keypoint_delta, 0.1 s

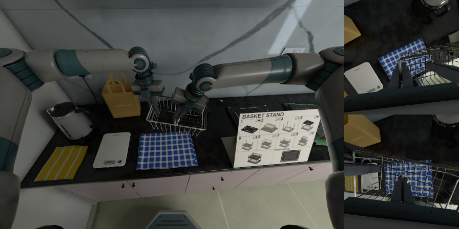R 17 447 404, -34 93 17, 93 36 -12, 3. L -81 437 443, 14 99 1, 97 -13 -20, 6. Base. Head 0 46. Camera 1530, 0 72 69, 100 0 0

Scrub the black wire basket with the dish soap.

R486512504455470506443475509 L500498499502499499513498497 B500500500 E499500
